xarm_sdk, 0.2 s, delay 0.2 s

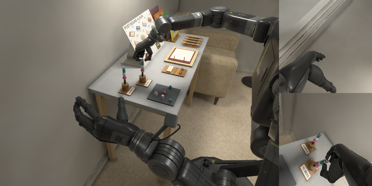R 601 -177 145, -1 -1 -100, 90 44 -1, 7, tips 18 31 107, 18 63 108, 7 43 74, -10 40 66, -21 39 59. L 475 362 336, 76 -65 5, -60 -73 -32, 96, tips 15 12 123, 21 -106 124, 4 -106 125, -13 -107 122, -28 -104 102. Base. Camera 221 640 662, 34 -69 -64, -90 -43 -2
right.set_servo_cartesian([601.1, -177.4, 145.4, -179.5, 0.4, 115.9])
right.set_gripper_position(63)
right.move_thumb(17.7, 30.8, 106.6)
right.move_index(17.8, 62.9, 107.6)
right.move_middle(6.7, 43.0, 73.8)
right.move_ring(-9.9, 40.1, 65.9)
right.move_little(-21.4, 38.8, 59.1)
left.set_servo_cartesian([474.7, 361.5, 335.8, -81.9, -71.1, -138.0])
left.set_gripper_position(850)
left.move_thumb(15.0, 12.0, 123.1)
left.move_index(21.1, -105.6, 124.2)
left.move_middle(4.0, -106.2, 125.3)
left.move_ring(-12.6, -106.9, 121.5)
left.move_little(-28.2, -104.4, 102.2)
base.move(0.0, 0.0, 0.0)

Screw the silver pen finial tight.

right.set_servo_cartesian([604.1, -176.4, 145.8, -179.9, 0.0, 153.0])
right.set_gripper_position(65)
right.move_thumb(17.6, 30.3, 106.7)
right.move_index(17.7, 62.8, 107.5)
right.move_middle(6.6, 43.1, 74.0)
right.move_ring(-9.9, 40.1, 66.1)
right.move_little(-21.2, 38.9, 59.1)
left.set_servo_cartesian([474.7, 361.4, 336.0, -81.8, -71.0, -138.1])
